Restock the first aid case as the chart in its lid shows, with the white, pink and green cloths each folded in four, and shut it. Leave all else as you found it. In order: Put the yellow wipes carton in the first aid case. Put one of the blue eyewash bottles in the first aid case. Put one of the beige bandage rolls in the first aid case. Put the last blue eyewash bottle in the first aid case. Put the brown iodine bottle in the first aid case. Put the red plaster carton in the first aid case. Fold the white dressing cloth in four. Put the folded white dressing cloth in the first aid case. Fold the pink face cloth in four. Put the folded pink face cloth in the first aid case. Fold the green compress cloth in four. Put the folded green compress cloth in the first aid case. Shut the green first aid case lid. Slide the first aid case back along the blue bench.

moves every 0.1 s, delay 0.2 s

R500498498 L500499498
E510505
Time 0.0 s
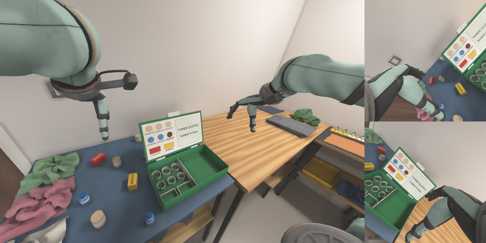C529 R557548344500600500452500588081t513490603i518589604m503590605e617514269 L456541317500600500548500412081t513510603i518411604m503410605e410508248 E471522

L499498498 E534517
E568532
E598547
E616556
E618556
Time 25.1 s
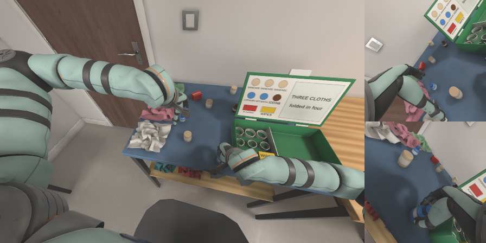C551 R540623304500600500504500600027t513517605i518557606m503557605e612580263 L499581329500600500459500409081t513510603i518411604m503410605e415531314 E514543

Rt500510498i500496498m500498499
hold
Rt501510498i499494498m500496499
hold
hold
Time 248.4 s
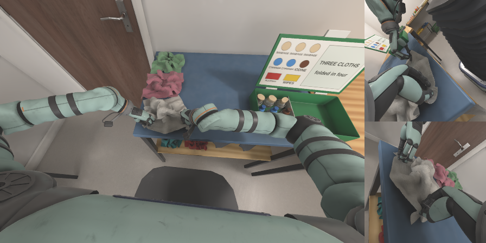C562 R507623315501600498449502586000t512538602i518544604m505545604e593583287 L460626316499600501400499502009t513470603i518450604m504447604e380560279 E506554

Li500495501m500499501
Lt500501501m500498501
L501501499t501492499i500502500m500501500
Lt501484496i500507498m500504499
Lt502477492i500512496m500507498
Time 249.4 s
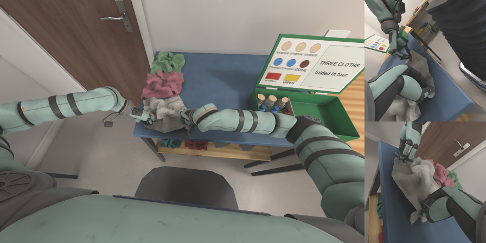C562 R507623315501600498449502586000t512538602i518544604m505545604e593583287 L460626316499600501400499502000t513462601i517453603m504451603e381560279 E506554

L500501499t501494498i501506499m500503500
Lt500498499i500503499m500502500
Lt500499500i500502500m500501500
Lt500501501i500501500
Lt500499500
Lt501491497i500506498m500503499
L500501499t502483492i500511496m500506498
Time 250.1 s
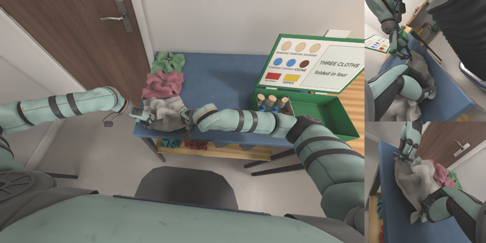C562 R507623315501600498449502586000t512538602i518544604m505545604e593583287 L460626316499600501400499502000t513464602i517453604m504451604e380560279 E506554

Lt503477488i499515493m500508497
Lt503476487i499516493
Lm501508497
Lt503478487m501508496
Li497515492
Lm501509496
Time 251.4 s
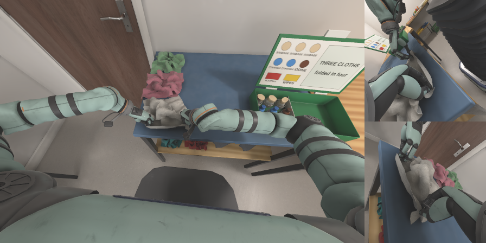C562 R507623315501600498449502586000t512538602i518544604m505545604e593583287 L460626316499600501400499502000t511458601i518460602m504452604e380560279 E506554

hold
Li499511494
hold
hold
R501492499 L501495500
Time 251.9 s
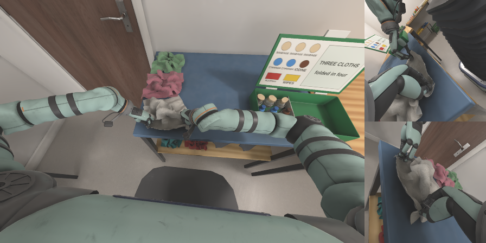C562 R507623315501600498449502586000t512538602i518544604m505545604e593583287 L460626316499600501400499502000t510457601i517461602m503452604e380560279 E506554

R501485500 L501487501
R501478500 L501478502m502511495
R502472500 L502471502t506480488
R503468499 L503467502500499500500
R504467499501499500500 L503466503500498500500m500512494
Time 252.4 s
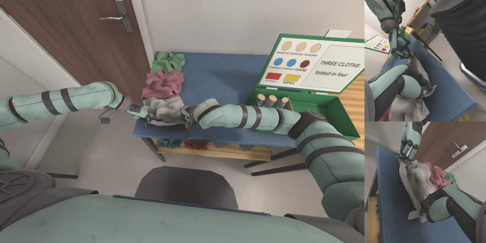C562 R507616315501600498449502586000t512538602i518544604m505545604e593580288 L460620317498600501400498502000t511457600i517461602m503452605e380557279 E506554

R506466499501498500500 L506465503500496499500
R509465499500498500500 L507464503500494499500
R511466498500498501500 L509464503499494500500
R512466497501498501500 L511465503500494500500i499512493
R513467498501498500500 L514466501500493499500
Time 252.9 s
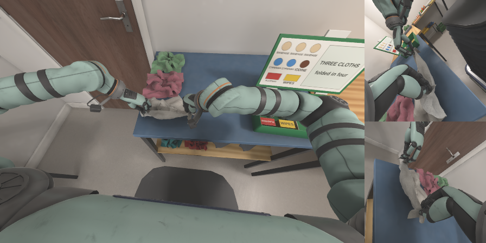C562 R510598315501600499447501585000t512538602i518544604m505545604e595569293 L462601319499600500400499495000t510456600i517461602m501452605e380547280 E506554

R514468498500497500500 L514466501500493499500
R515470498 L514468501500494500500
R516472498500498500500 L515470500500494500500i499510494
R518473498500498500500 L517472500500495499500
R519473498500498500500 L519473499500496499500
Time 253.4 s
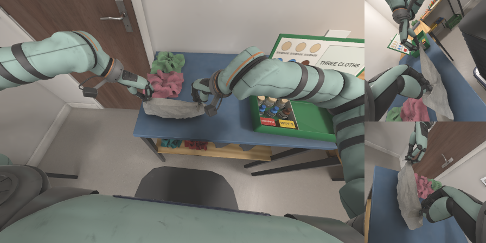C562 R517581314500600500443500582000t512538602i518543604m505545604e603555293 L470583320499600500402499482000t511454600i518463601m501452605e382540284 E506554

R520475498500498500500 L520473499500496500500
R522475498500498500500 L522474499500497500500
R524476498500498500500 L524475498500497500500
R525477498500498500500 L526475498500496500500
R527477498500498500500 L528476498500496500500
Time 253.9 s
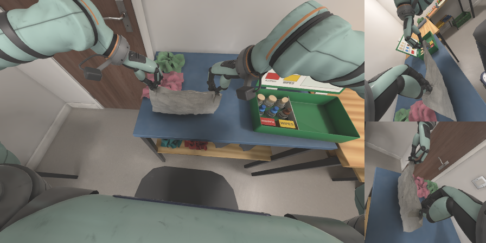C562 R528567314500600500440499580000t511538602i518543604m505545604e612545286 L480569320500600500403500475000t510454600i517463601m501452605e388535292 E506554

R529478498500498500500 L529478497500496500500
R530480497500498500500e517495477 L530479496501496499500
R530481497500498499500 L531480496501497499500
R527483498500498499500 L528483496500497500500
R522487498500498500500 L523486497500497500500
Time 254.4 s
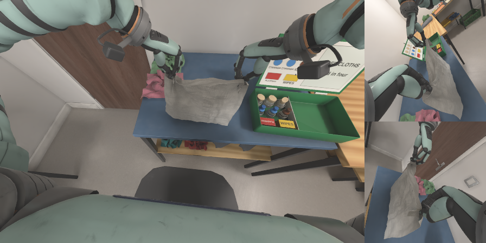C562 R544556313499600501437499577000t511538602i518543604m505545604e623539274 L496557319500600500405500468000t510454600i517463601m501452605e401528302 E506554

R516491498 L517490497
R510493498 L511493498500499499500
R504496499 L505496499
hold
R499499499
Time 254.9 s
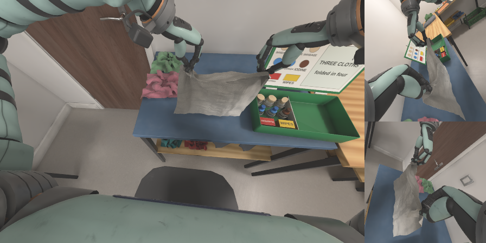C562 R553551312499600501435499576000t511538602i518543604m505545604e629537264 L506552318500600499407499464000t510454600i517463601m501452605e412522308 E506554

hold
hold
L499499498
hold
hold
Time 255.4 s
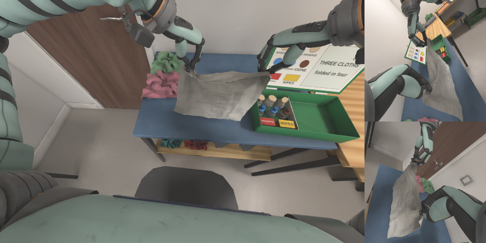C562 R554551312500600501435499576000t511538602i518543604m505545604e629537264 L507552318500600499407500464000t510454600i517463601m501452605e413522308 E506554

R498499499
hold
hold
hold
hold
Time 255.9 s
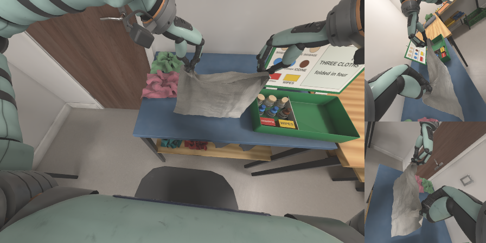C562 R553551312500600501435499576000t511538602i518543604m505545604e629537264 L507552318500600499407500464000t510454600i517463601m501452605e412522308 E506554

hold
hold
hold
hold
R503499505 L502499505
R507499511 L505499512501499500500
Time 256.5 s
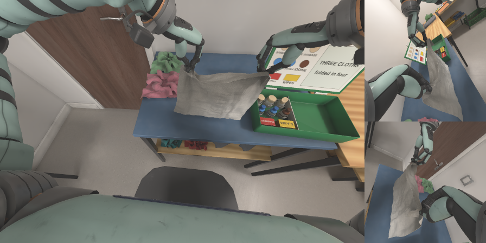C562 R553551312500600501435499576000t511538602i518543604m505545604e629537264 L507552318500600499407500464000t510454600i517463601m501452605e412522308 E506554

R510500518500501500500 L508500519501498500500
R513501524500502500500 L510500524500497500500
R514501527500503499500 L511501527500497500500
R515501528500503499500e494511512 L512501529501497500500
R514502529e493512513 L511502530501497500500
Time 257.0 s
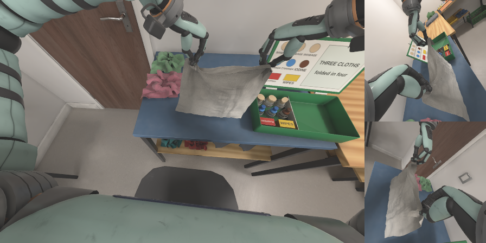C562 R558552320499600500436500577000t511538602i518543604m505545604e628539265 L510552327500600499408500462000t510454599i517463601m501452605e417523310 E506554

R513502530501502500500 L510502530501497500500
R511502531501503500500 L509501530501497499500
R509502530501503499500 L508502531501497499500
R507502530501503499500 L507502531501497500500
R506502531501503500500 L505502531501497500500
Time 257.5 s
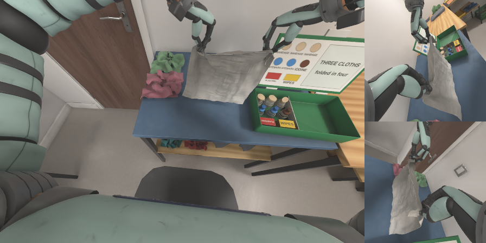C562 R566554337499600499440500580000t511538602i518543604m505545604e624543271 L516554343500600499410499457000t510454599i517463601m501452605e426526314 E506554

R505503532501503500500 L504503532501497499500
R503503532 L503503532501497499500
R502503532501502499500 L503503532501497500500
R502503532501503499500 L503503532501497500500
R503503532501503500500 L503504532501497500500
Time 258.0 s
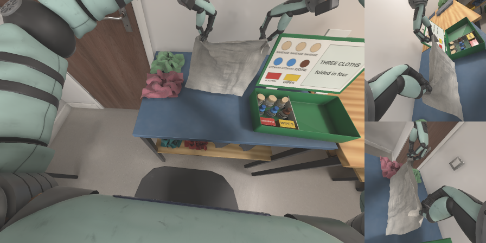C562 R570556355500600499443500582000t512538602i518543604m505545604e617545281 L520556362500600499412500452000t510454599i517463601m501452605e437530316 E506554

R503504531501503500500 L503504531502497500500
R502503527 L502504527502497500500
R501502521501502499500 L501503522501497500500
R500500515 L501501515
R499499510501501500500 L500500509
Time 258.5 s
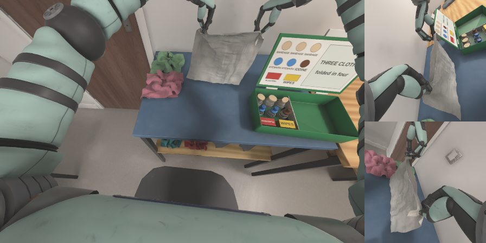C563 R572559372500600499447501585000t512538602i518543604m505545604e606545290 L522559379499600500415499448000t510454599i517463601m501452605e452531317 E506554

R499499504 L499500503501499500500
hold
hold
hold
hold
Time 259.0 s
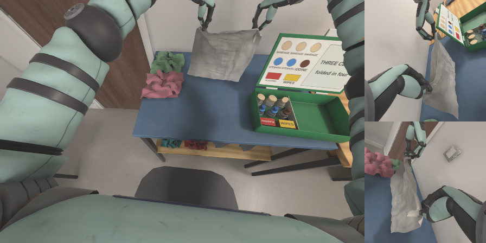C563 R572560378500600499448501586000t512538602i518543604m505545604e602544293 L523560385499600500416499446000t510454599i517463601m501452605e461531315 E506554

hold
L497498497
R499497498 L496498496
hold
hold
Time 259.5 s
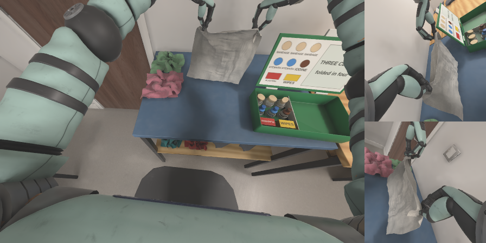C563 R572560378500600500448500586000t512538602i518543604m505545604e602544293 L523560385499600500416500446000t510454599i517463601m501452605e460531315 E506554

hold
R499498499
hold
hold
hold
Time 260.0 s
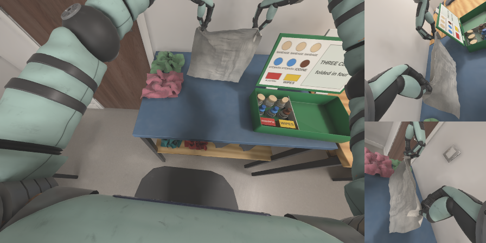C563 R572560378500600500448500586000t512538602i518543604m505545604e602544293 L522560384499600500416500446000t510454599i517463601m501452605e459531316 E506554

hold
hold
hold
R499499498 L498499497
R499503498 L499503497
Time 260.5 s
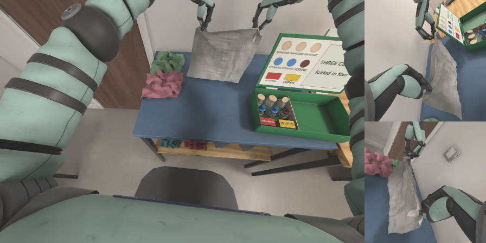C563 R572560378500600500448500586000t512538602i518543604m505545604e602544294 L522560384499600500416500446000t510454599i517463601m501452605e459531316 E506554

R498509497 L499509496500500499500
R498514496501501500500 L499514495
R499517495 L498516494500501499500
R499518492 L498518491500502499500
R498518489 L498518488500503500500e488511502
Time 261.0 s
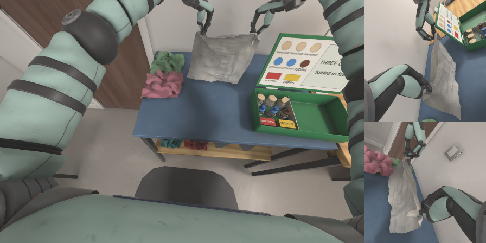C563 R572564377500600500449500586000t512538602i518543604m505545604e603547292 L523564383500600500416500446000t510454599i517463601m501452605e456534316 E506554

R497518486 L497518485500503500500e486509502
R497517484 L496518483499503500500
R497516481 L496516481499504500500
R497516479 L497516479500504500500
R497515479 L497515478500504499500
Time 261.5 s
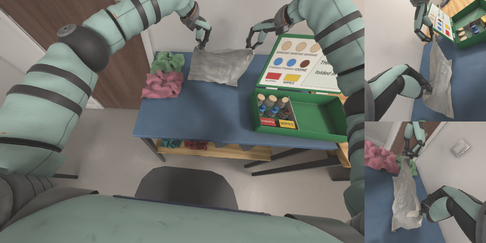C562 R571575372500600501449499586000t512538602i518543604m505545604e609555287 L522575377500600500413500450000t510454599i517463601m501452605e447540318 E506554

R497515478e509514487 L496515477500503499500
R496515477 L496515477500503500500
R496515476 L496515477499504500500
R496514477 L496514477499504500500
R497514478 L497514477500504500500
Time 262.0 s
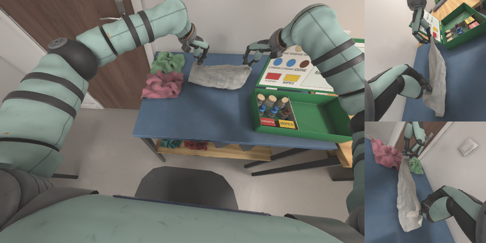C562 R570585360500600501449499586000t512538602i518543604m505545604e616562279 L520585366501600501410501456000t510454599i517463601m501452605e437546317 E506554

R497514478 L497514478500504500500
R497514479 L497514479499504500500
R496514479 L496515479499504500500
R497514479 L496514480500504500500
R497514479 L497514479500505500500
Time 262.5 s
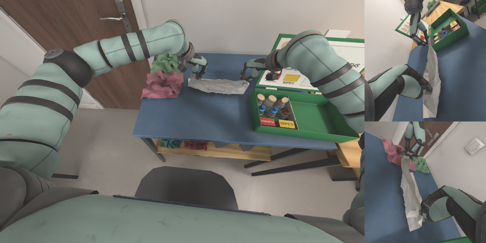C562 R568594349500600501449499586000t512538602i518543604m505545604e622566270 L519594354501600500407501463000t510454599i517463601m501452605e430551316 E506554

R497514479 L497514478500505500500
R497513479 L497514479500505500500
R497513479 L497513479499505500500
R496513479 L497512478499504500500
R497512478 L496513477500504500500
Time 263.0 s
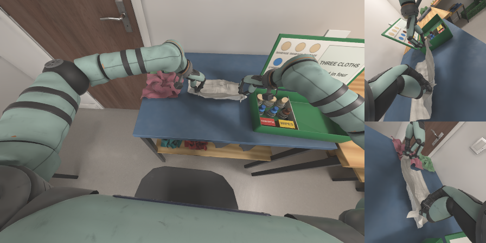C562 R567603337500600501449499586000t512538602i518543604m505545604e626570261 L518603343500600500404501471000t510454599i517463601m501452605e425556314 E506554

R497512477 L496512478500505500500
R496511477e502509486 L497511477500505500500
R496510476 L497510476500505500500
R496509475 L496510474500506500500
R497509473 L496509473500506500500
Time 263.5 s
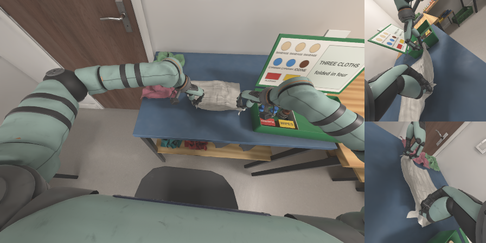C562 R566610326500600501449499586000t512538602i518543604m505545604e628573252 L516610331500600500402500480000t510454599i517463601m501452605e422561312 E506554

R497509474 L496509474499506500500
R497511482 L497511482499506500500
R498513491 L498513490500505500500
R499515498 L499515496500503500500
R500515502 L500515499500502500500
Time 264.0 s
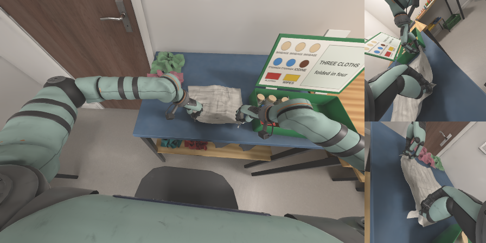C562 R564616313500600501449499586000t512538602i518543604m505545604e630575243 L514616319500600500400500491000t510454599i517463601m501452605e419566310 E506554

R500513503 L499513500500502500500
R500508503 L499508500
R499503501 L499503499
R499500500 L499500499
hold
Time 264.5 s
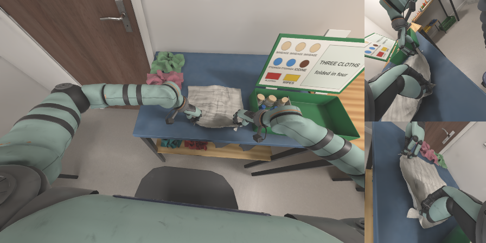C562 R564624314500600500449500586000t512538602i518543604m505545604e629580242 L514624318500600499400500495000t510454599i517463601m501452605e419570308 E506554

hold
hold
hold
L500499500
L501499501
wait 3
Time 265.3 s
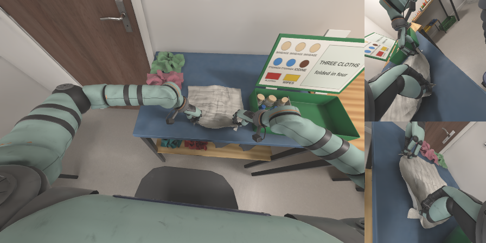C562 R564625314500600500449500586000t512538602i518543604m505545604e628580242 L515625319500600499400500495000t510454599i517463601m501452605e420571309 E506554

R499501499 L499501499
R500503499m499492496 L499503499
R500502498t504518492i498487494m499495498 L498502499t505490494i500504498m503509496
R501500497t502503499i499498499m499500500 L496500499t503504501i500495502m502504498
R501499496t501490502i499508501m500507501 L496499499t502518505i501485504m502496500
R501499496t502491502i499505501m500504501 L497499499t502517505i501487504m502499500
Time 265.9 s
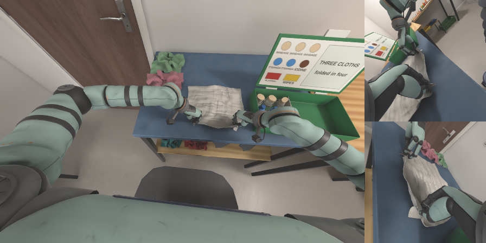C562 R564626314500600500449500586000t511538602i518544604m503545604e628580241 L514626319500600499400500495000t510454599i517463601m501452605e420571308 E506554

R501499497t502485502i499511500m500509501 L497499499t503525506i501485504m502493500
R501499497t501494501i500504500m500503501 L496499499t505521505i500491503m501498500
R500498497t500492500i500507500m500507500 L496498499t501512501i499490501m501492500
R500498497t500498500i500502500m500502500 L497499499t500504500i499494501m500496500
R501499497t500493500i500507500m500507500 L497499499t499508499i500488500m500491499
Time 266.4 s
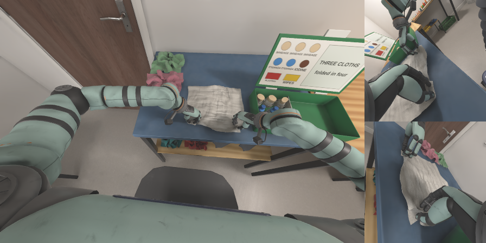C562 R565626312500600500449500586015t513525604i517553605m503553605e629580240 L513626319500600500400500495014t513475605i518449605m504447605e418571308 E506554

R501499497t500498500i500502500m500502500 L496499499t499500500i500493500m500496500
R501498497t500493500i500507500m500507500 L496499499t499505499i500488499m500491499
R501498497t500498500i500502500m500502500 L497499499t500502500m500494500
R500498497t500493500i500507500m500507500 L498499499t500507500i500488499m500490499
R500499497t500494500i500506500m500506500 L498498499
